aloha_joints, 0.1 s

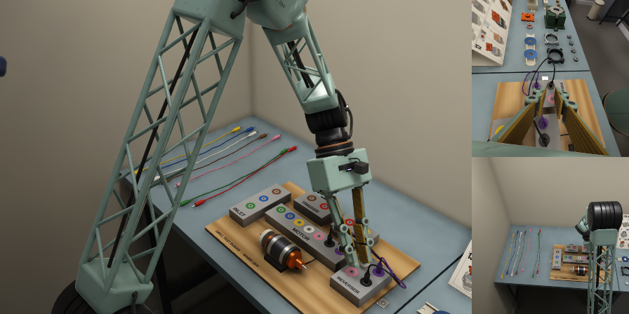R joints 84 28 121 -39 53 138, -85 -564 94, -52 18 -83, 22 97 7, 24. Torso joints 28. Camera -551 133 897, 67 -51 -55, -62 -78 -4
[1.471, 0.494, 2.110, -0.681, 0.930, 2.403, 0.13, 0.028]

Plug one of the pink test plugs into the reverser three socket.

[1.387, 0.426, 2.116, -0.670, 0.934, 2.385, 0.13, 0.028]
